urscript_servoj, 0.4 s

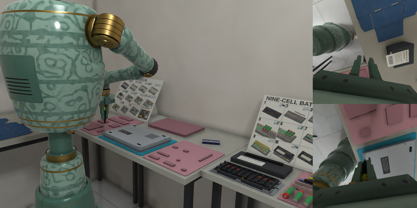R joints 65 9 -101 94 89 -93 -129, 336 17 117, 1 0 -100, 92 -39 1, 12. L joints 42 90 -71 131 90 -79 18, 264 387 199, 1 0 -100, 76 64 1, 22. Torso joints 468. Base. Camera -785 -831 506, 88 42 -22, 43 -90 1
servoj([1.1326, 0.1575, -1.7612, 1.6327, 1.5447, -1.6185, -2.2557]) # right
rq_move(227) # right
servoj([0.7310, 1.5630, -1.2423, 2.2806, 1.5659, -1.3720, 0.3184]) # left
rq_move(204) # left
set_torso([0.468])
set_base([0.000, 0.000, 0.0000])

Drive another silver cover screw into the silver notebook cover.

servoj([1.1149, 0.1573, -1.7409, 1.6234, 1.5465, -1.6388, -1.2944]) # right
rq_move(254) # right
servoj([0.7301, 1.5616, -1.2431, 2.2795, 1.5643, -1.3714, 0.3187]) # left
